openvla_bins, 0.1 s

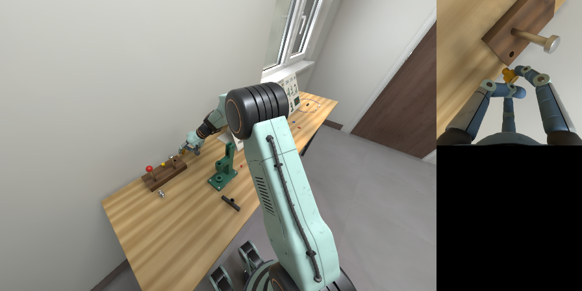R -180 25 774, -65 52 55, -71 -68 -19, 27, tips 0 22 120, 19 8 151, -20 9 151. Base. Head -35 42. Camera 640, 0 -74 -67

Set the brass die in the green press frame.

131 130 125 127 141 137 22 128 128 128 128 128 128 128 128 128 128 128 128 128 128
